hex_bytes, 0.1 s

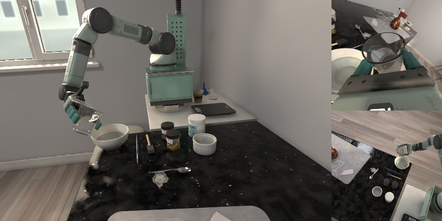R -289 270 616, 57 28 -77, -53 -59 -61, 79. Camera 416, -1 36 93, 100 4 0

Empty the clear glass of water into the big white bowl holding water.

8077FD7F87BD7FE742447
